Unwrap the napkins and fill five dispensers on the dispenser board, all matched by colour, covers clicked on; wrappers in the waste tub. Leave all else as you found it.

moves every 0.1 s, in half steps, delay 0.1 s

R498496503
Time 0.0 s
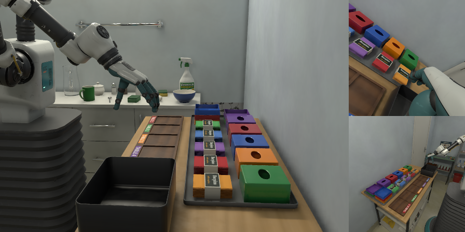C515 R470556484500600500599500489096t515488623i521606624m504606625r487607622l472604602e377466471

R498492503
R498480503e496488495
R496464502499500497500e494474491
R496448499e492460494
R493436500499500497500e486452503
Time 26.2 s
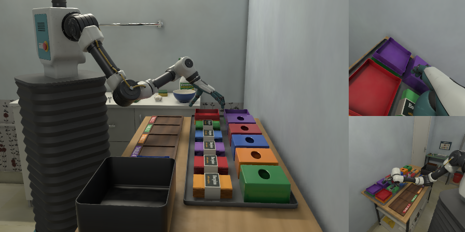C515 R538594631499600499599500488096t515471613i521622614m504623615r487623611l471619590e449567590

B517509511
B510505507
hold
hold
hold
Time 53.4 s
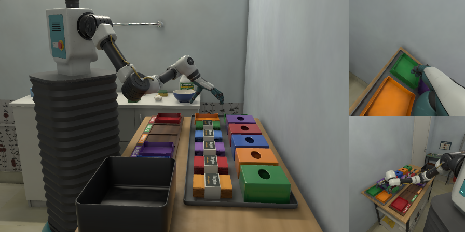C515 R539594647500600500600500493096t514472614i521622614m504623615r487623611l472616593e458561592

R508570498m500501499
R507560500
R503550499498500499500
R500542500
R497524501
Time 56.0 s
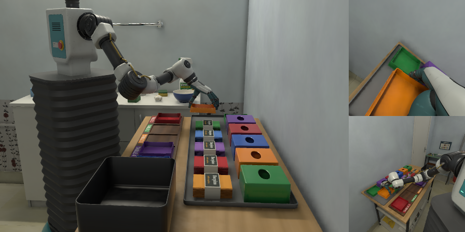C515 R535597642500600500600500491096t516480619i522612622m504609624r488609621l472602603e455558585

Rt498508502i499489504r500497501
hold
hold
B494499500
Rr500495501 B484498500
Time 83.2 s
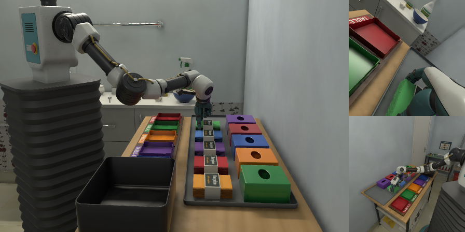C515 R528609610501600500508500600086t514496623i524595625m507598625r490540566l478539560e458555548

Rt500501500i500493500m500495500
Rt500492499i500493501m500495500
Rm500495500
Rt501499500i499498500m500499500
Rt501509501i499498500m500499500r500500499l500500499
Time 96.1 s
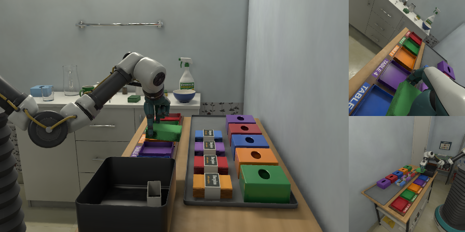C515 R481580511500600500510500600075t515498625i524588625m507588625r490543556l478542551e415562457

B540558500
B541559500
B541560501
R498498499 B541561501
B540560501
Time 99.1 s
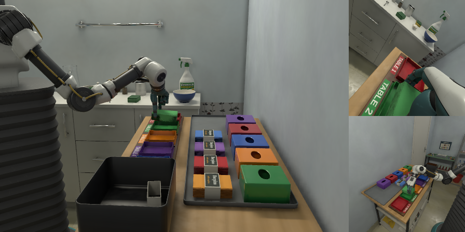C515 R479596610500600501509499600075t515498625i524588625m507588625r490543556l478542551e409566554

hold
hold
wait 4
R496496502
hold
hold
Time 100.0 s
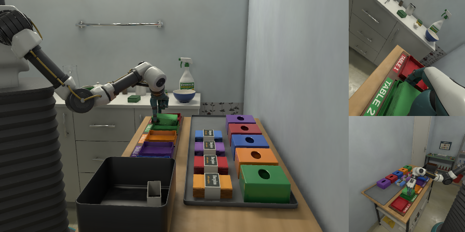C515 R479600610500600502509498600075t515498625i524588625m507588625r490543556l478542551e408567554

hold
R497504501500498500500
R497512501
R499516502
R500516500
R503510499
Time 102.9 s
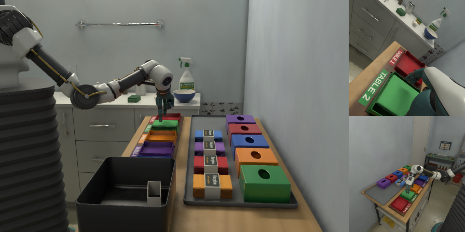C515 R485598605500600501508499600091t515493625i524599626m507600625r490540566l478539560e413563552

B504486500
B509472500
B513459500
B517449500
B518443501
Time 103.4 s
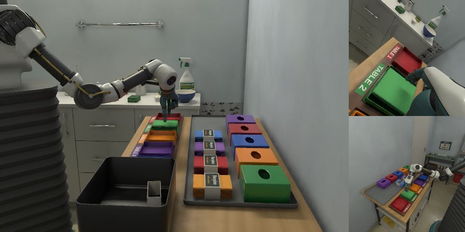C515 R492597600501600500508500600091t515493625i524599626m507600625r490540566l478539560e422563546

R500498500 B519440501
B518443501
B517448500
B514457500
B510469500
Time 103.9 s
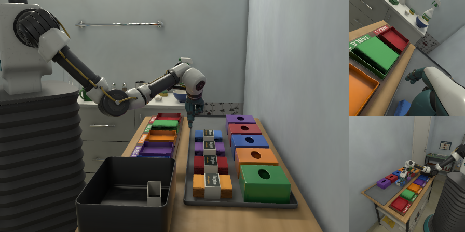C515 R518598580500600500507500600091t515493625i524599626m507600625r490540566l478539560e446563528

B505483500
hold
hold
hold
hold
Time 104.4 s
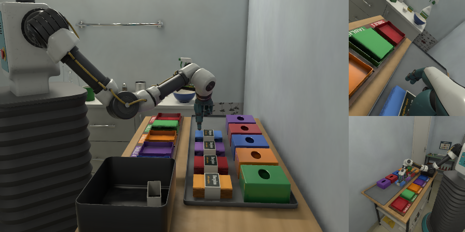C515 R524597575500600500507500600091t515493625i524599626m507600625r490540566l478539560e453564522

hold
hold
hold
hold
hold
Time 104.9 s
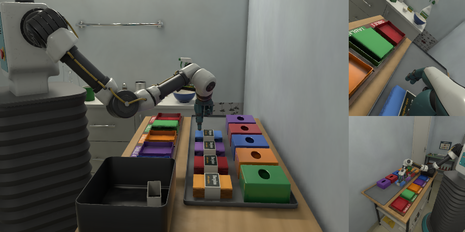C515 R525598575500600500507500600091t515493625i524599626m507600625r490540566l478539560e453563522

hold
R499522497t500494499i500507499m500506500
R499546494
R498556496
R498546499
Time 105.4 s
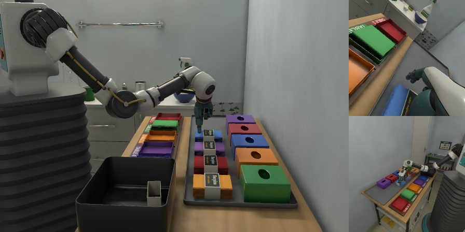C515 R525602575500600500507500600096t515489623i524605624m507605626r490540566l478539560e453564522

R497526501
hold
hold
R497496501
Rt500505502i500492502m500494500
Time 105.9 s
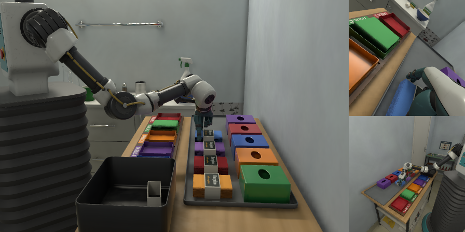C515 R525609574500600500507500600096t515488623i524606624m507606625r490540566l478539560e452565522

Rt500512501i500484501m500488500
Rm500488500
Rt500511501i500490500m500488500
Rm500495500
Rt501508499i499494500m500495500
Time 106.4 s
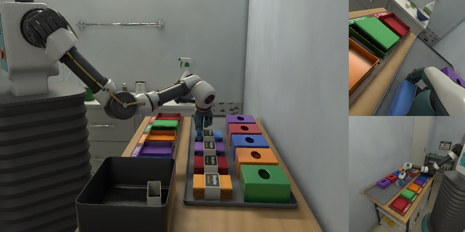C515 R525609574500600500507500600079t514498625i524592625m507592626r490540566l478539560e452565522

Rt501497500m500495500
hold
Ri500501500
Rt500508501i500498501m500500499
Rt500513501i500496500m500498499r500501498l501500498
Rt500517501i500493500m500495499r500500497
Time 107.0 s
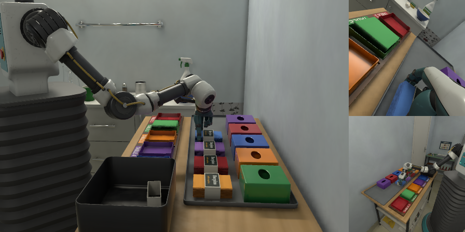C515 R525609574500600500507500600080t515494624i524590625m507589626r490540566l478539560e452565522

R497492501r500500497l501501497
R497466501i499493500r500500497
R496438499t500513501r500500497l501501497
R482420491m500494500r500500497
R465418481500498500500r500500497l500500498
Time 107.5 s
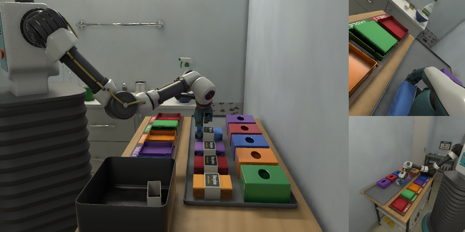C515 R525604574500600500507500600075t515499625i524589625m507590625r490540562l479540556e452564522

R439430466500494500500r500501497l500500498
R421444457500490500500l500500498
R408452450499490502500r500501498l500501498
R408454450499490502500r500501498
R408456450499490502500l500501499
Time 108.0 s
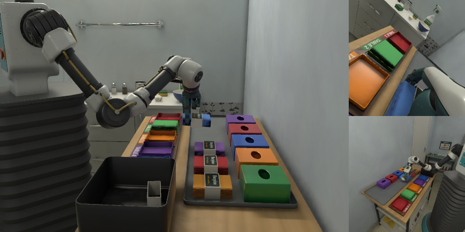C515 R509587566501600500502500600075t515499625i524589625m507590625r490541558l479540552e447568506

R411456450499492502500r499501499l500501499
R412456451501492503500r499501499
R417458454502492501500
R428464464502492501500
R440470472501494503500r500501500
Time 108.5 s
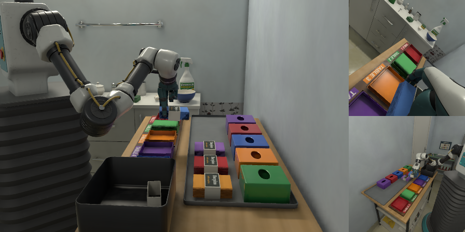C515 R487576553501600500495500600075t515499625i524589625m507590625r490542556l478542551e443558473

R461480483501496503500
hold
R498498503
hold
hold
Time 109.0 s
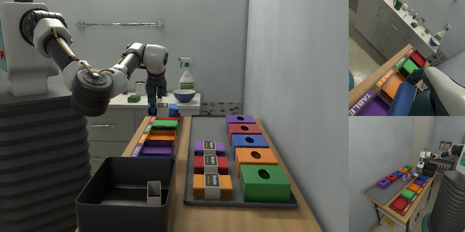C515 R478573548500600500491500600075t515499625i524589625m507590625r490543556l478542551e446539456

hold
hold
B499499500
B497497499
B494493498
B490490496
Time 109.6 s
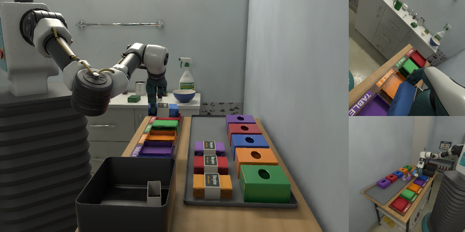C515 R479573548500600500492500600075t515499625i524589625m507590625r490543556l478542551e446539455

B487486495
B484483494
B481480493
B478478492
B475475491
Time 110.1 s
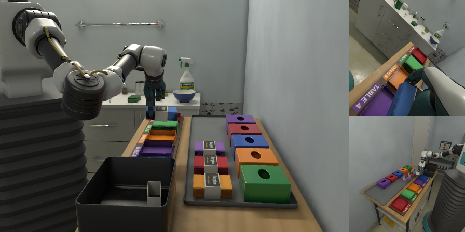C515 R477573536500600500493500600075t515499625i524589625m507590625r490543556l478542551e442538443

B473473491
B472471490
B470470489
B469468489
B467467488
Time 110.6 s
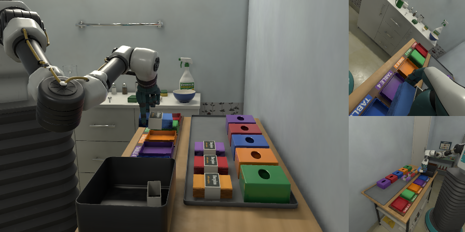C515 R473573513500600500497500600075t515499625i524589625m507590625r490543556l478542551e435539422

B467466488
B466466488
B466465488
B466466488
B467467488
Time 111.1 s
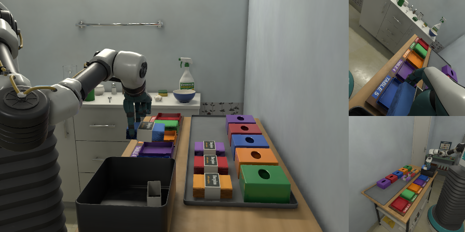C515 R467573484500600500501500600075t515499625i524589625m507590625r490543556l478542551e425539395

B468467488
B470469489
B471470490
B472472490
B475474491
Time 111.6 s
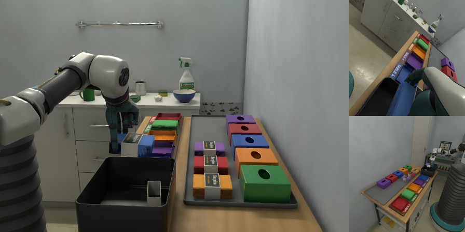C515 R460573457500600500505500600075t515499625i524589625m507590625r490543556l478542551e415539370

B478477492
B480479493
B482482494
B486485495
B489489496
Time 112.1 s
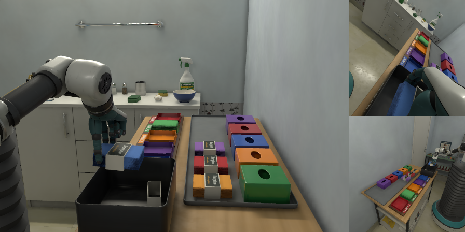C515 R455573438500600500508500600075t515499625i524589625m507590625r490543556l478542551e407539353

B492492497
B495496498
hold
hold
hold
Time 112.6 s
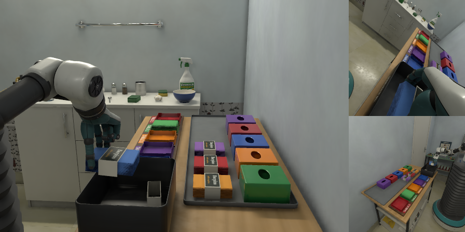C515 R453573432500600500509500600075t515499625i524589625m507590625r490543556l478542551e404539347

hold
hold
hold
hold
hold
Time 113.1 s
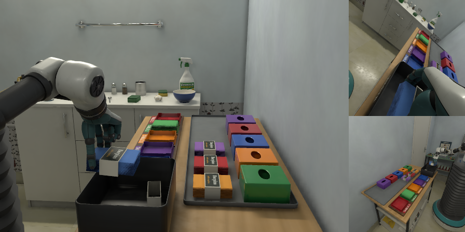C515 R453573433500600500509500600075t515499625i524589625m507590625r490543556l478542551e405539347

hold
R503498502500500514500
R507498500502500530500
R509500497504500541500
R509500497504500548500
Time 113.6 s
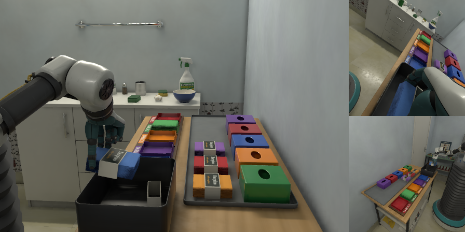C515 R453573432487599501509500600075t515499625i524589625m507590625r490543556l478542551e406543351

R509500497503500553500
R509500501503498553500
R506500502503498553500
R503500502503500550500
R504500501501500542500
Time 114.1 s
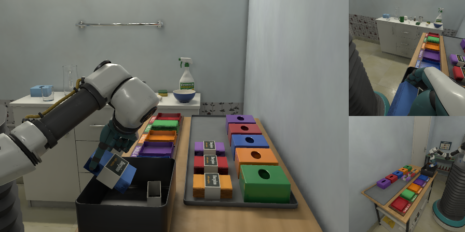C515 R454573432444583505508500600075t515499625i524588625m507590625r490543556l478542551e414554366

R502500501502500530500
R499500502502500516500
R497498501
hold
hold
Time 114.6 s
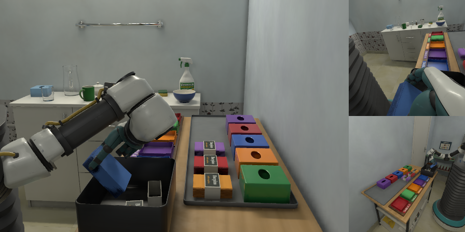C515 R454573432429570506509500600075t514499625i524588625m507590625r490543556l478542551e417557373

R497496501498500484500
R494494501498500470500
R492494502497500457500
R491494503496500452500
R493502507496500449500
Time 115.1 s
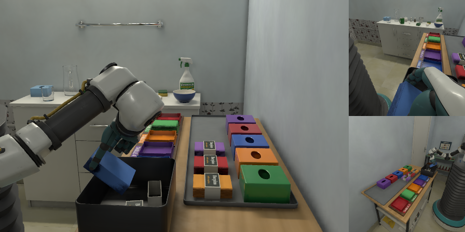C515 R454573432447585505509500600075t514499625i524589625m507590625r490543556l478542551e414554368

R494510513497500447500
R494520520497500447500
R494524523496500449500
R496524521497500457500
R499518516498498470500
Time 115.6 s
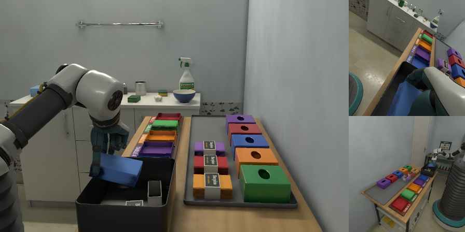C515 R455578435490599501509500600075t515499625i524588625m507590625r490543556l478542551e405554360

R501508510498500484500
R499502504499500494500
hold
hold
hold
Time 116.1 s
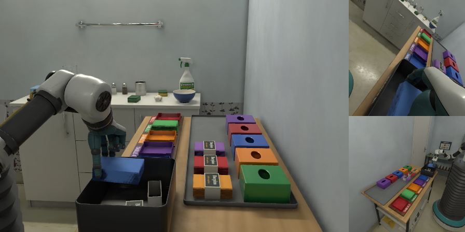C515 R455580436500600500508500600075t515499625i524589625m507590625r490543556l478542551e401559362

hold
R499498504
R501498506
hold
hold
hold
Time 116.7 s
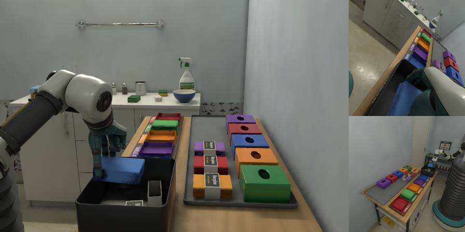C515 R455580436500600500508500600075t515499625i524589625m507590625r490543556l478542551e401560363

R499498502 B502502500
B507509500
B515519500
B522530500
B530539500
B535547500
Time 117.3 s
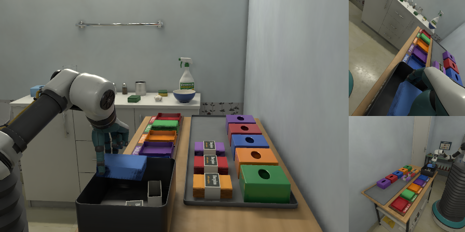C515 R457580443500600500508500600075t515499625i524588625m507590625r490543556l478542551e402560372

B539551499
B540554499
B541554500
B540552500
B536547500
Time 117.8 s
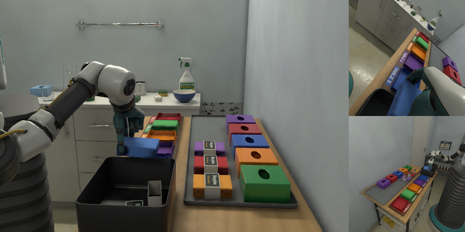C515 R464580477500600500508500600075t515499625i524588625m507590625r490543556l478542551e409560403

B531541500
B526535500
B519525500
B511515500
hold
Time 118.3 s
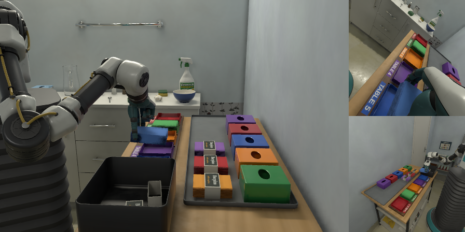C515 R470581502500600500508500600075t515499625i524589625m507590625r490543556l478542551e414559426

hold
hold
hold
hold
hold
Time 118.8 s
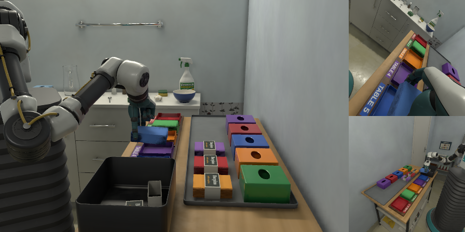C515 R469581502500600500508500600075t515499625i524588625m507590625r490543556l478542551e415559429

hold
hold
hold
R497520505504500501500
R496546509506500502500
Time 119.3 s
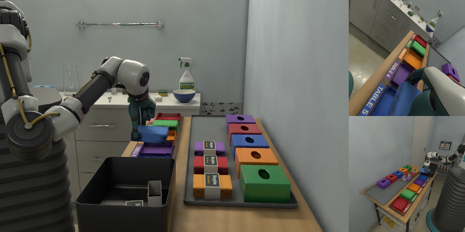C515 R469581503500600500508500600075t515499625i524588625m507590625r490543556l478542551e415559429

R496568509504500501500
R498574506
R498566503
R499550502
R499526502
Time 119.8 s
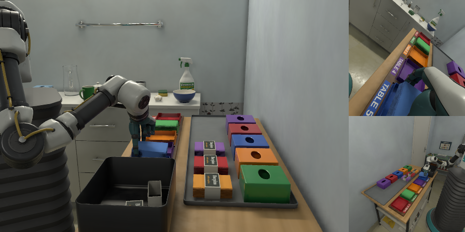C515 R469596504499600503508497600075t515499625i524588625m507590625r490543556l478542551e406568436

hold
hold
hold
hold
R499506504
R499514504502502501500
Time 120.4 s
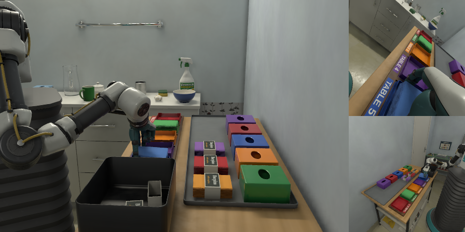C515 R469600504499600503508497600075t515499625i524589625m507590625r490543556l478542551e404570438

R499518504
R501516503500500500500
R503512502
R509506501
R504506501
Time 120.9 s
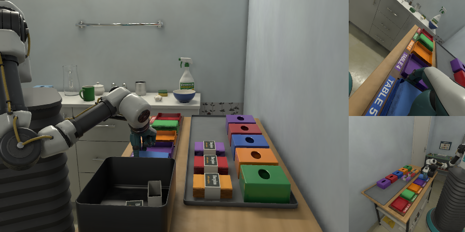C515 R470605505499600504509497600075t515499625i524589625m507590625r490543556l478542551e403572441

R499506502499500497500
R496504502
hold
R499498502
hold
R499498502
hold
Rt501511501i500495501m500495500
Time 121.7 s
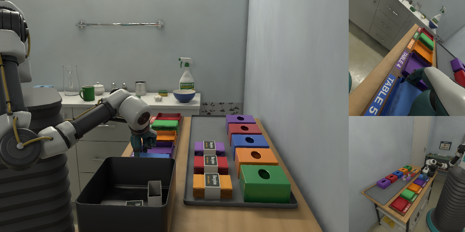C515 R470606504500600503509497600075t515499625i524589625m507590625r490543556l478542551e402572442

Rt501504501i500501501m500501500r500498504l500500502
Rt500497500i500508500m500508500r500496506l501497505
Rt500495500i500510500m500509500r500498505l501497507
Rt500495500i500509500m500508500r500500503
Rt500497500i500504500m500504500r500500502l500500504
R499482502r500500502
